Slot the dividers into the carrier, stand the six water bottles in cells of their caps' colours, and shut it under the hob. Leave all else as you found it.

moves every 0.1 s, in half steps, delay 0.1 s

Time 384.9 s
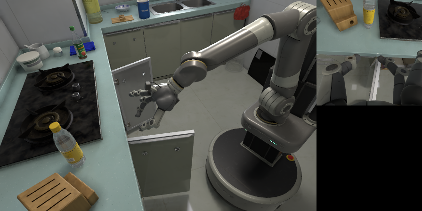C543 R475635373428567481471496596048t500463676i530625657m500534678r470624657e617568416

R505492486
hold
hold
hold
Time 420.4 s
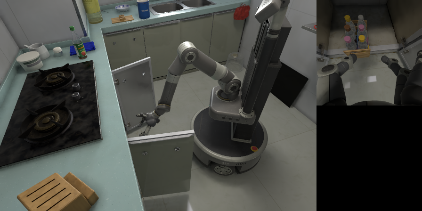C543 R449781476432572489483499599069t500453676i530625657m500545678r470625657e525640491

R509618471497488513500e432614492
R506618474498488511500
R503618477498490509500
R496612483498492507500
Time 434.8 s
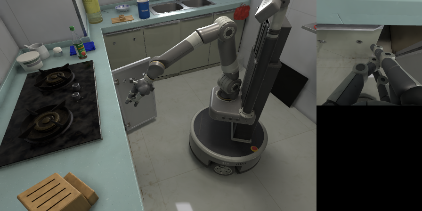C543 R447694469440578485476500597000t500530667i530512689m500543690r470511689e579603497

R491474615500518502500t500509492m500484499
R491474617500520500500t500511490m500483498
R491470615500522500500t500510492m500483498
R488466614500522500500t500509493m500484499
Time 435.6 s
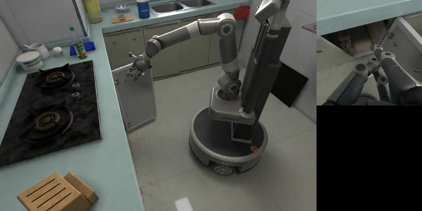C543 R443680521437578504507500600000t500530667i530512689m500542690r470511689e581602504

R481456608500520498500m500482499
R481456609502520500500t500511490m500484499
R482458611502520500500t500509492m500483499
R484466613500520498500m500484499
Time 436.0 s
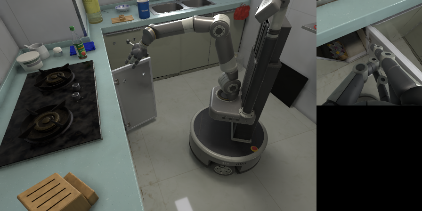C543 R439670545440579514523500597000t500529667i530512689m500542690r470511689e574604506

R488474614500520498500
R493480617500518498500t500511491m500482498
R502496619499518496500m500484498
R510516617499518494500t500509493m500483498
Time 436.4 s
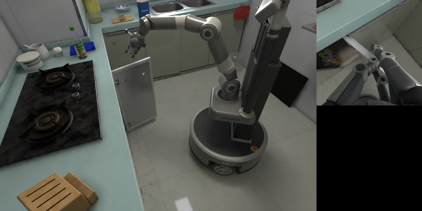C543 R436664571444580522537500593000t500529667i530512689m500542690r470511689e562609511

R516536607499516494500t500508493m500484499
R521558596497514495500t500508492m500484500
R520576573497510495500t500510491
R516592550499506496500m500484500
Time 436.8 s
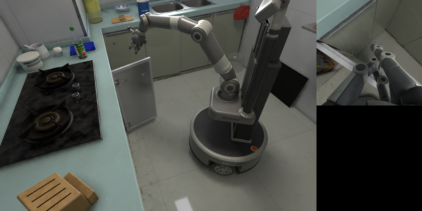C543 R440674598452584526549500587000t500529667i530512689m500542690r470511689e551616522

R511590522500504498500m500482499
R509576504t500509492m500483499
R522554478t500510491m500482499
R544528450502498500500t500511491m500484499
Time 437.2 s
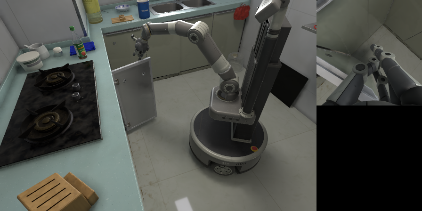C543 R442691602454585527551500586000t500529667i530512689m500542690r470511689e550617523

R556504427500494500500t500510492
R561500413500492500500m500482498
R558502401500490498500m500484499
R549500398500490498500t500511490m500482498
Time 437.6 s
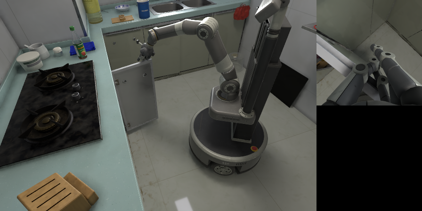C543 R455694585452584525547500589000t500530667i530512689m500542690r470512689e568606513

R539502396500488498500t500513489m500484499
R529502392500484498500t500515486m500484500
R519502392500482498500
R508502389498482499500t500520486m500483500
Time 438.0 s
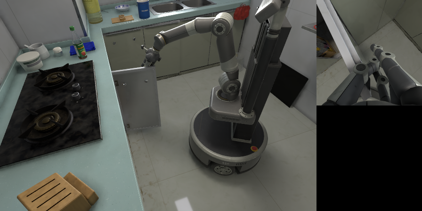C543 R463694561450584520537500593000t500531666i530512689m500545690r470512689e583602508

R498504389500482500500t500518488
R488504390500480502500t500515490m500481499
R478504392500480502500t500511491m500478499
R468506394501480504500
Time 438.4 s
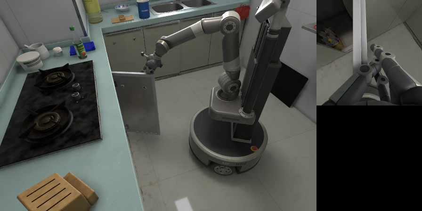C543 R463695540448584513525500597000t500535666i530512689m500550690r470512689e588601506

R459508397499480504500t500507490
R449510401499480504500m500476498
R438508406499480506500t500508490m500478498
R431506410499482506500t500507493m500480498
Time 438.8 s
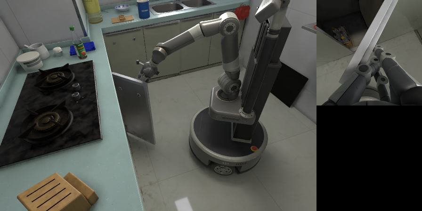C543 R452697514444582504508500600000t500532666i530514690m500545689r470512689e581602503

R430506422499484506500t500507494
R435506434499486504500t500506494m500482499
R440504447499488504500i500496499
R444504456499490506500m500482500
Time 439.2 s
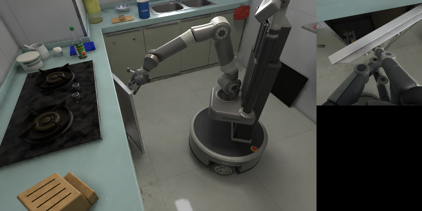C543 R439698499441581499498500600000t500532666i530515690m500544689r470512689e572605499

R455504468501492504500i500495499
R466502479t500507493i500496499m500483500
R474500488499498502500i500499500
R477500491i500501500m500481499
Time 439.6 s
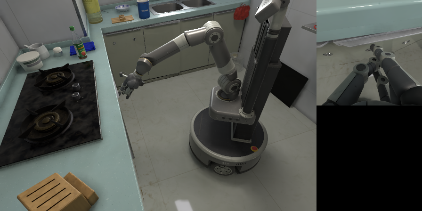C543 R429699491440580496492500600000t500530667i530510689m500543690r470512689e563608497

R483500496t500508493m500483499
hold
R504500501m500484499
R520500507i500501500
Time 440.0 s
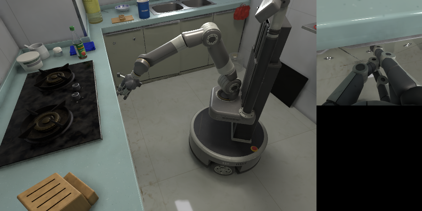C543 R426699490439579495492500600000t500530667i530511689m500542690r470512689e561609497

R538498513t500508494m500484498
R547490515
R553484516m500484499
R562476520t500508493
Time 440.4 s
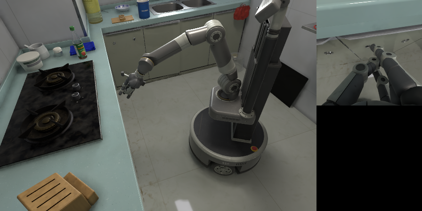C543 R433698492439579495492500600000t500530667i530511689m500542689r470512689e567607498

R567470521
R569468520m500484500
R560474518
R545480516
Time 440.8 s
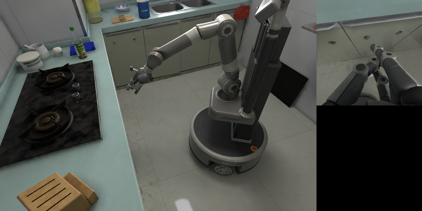C543 R447692496438579495492500600000t500530667i530511689m500543690r470512689e582602502

R525488510m500483499
Rm500482498
Rm500484498
Rt500508493m500483498
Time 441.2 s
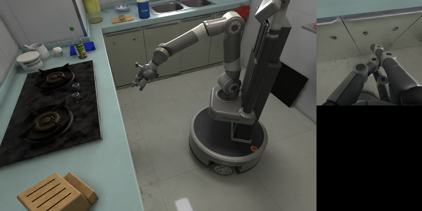C543 R454689499439579495492500600000t500530667i530511689m500542690r470512689e589600504

Rm500484499
Rt500501499i500504501m500495501r500504501
Rt500476513i500524502m500506501r500523502
Rt500434523i500548500m500529497r500550499
Rt500396513i500560493m500545490r500562492
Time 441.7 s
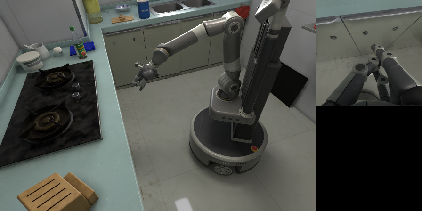C543 R454689498439579495492500600000t500526669i530518690m500544690r470518690e589600504

Rt500398496i500552489m500544487r500555488
Rt500431488m500527491
Rt500464488i500520493r500518493
Rt500483494m500503499
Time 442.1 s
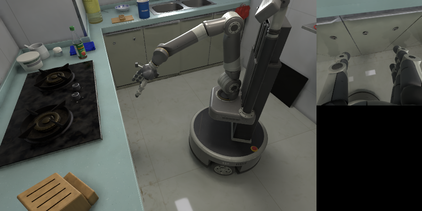C543 R454689498439579495492500600147t500421682i530580682m500591679r470583681e589600504

Rt500493497m500499500
Rt500497499i500502499m500500499
Rm500498500
hold
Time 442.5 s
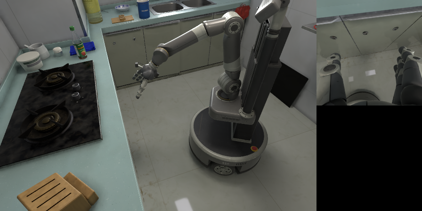C543 R454689498439579495492500600152t500405675i530590679m500593678r470590678e589600504

Rt500501501
Rm500499500
hold
hold
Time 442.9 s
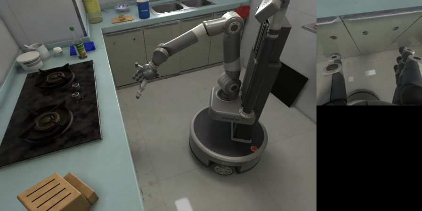C543 R454689498439579495492500600152t500407676i530590678m500591678r470590678e589600504

Rt500501500m500499500
hold
hold
hold
hold
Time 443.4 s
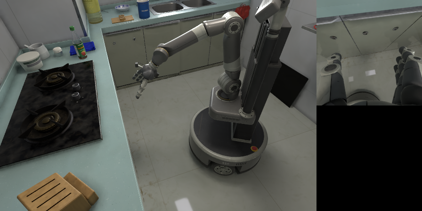C543 R454689498439579495492500600152t500408676i530590678m500590678r470590678e589600504

done
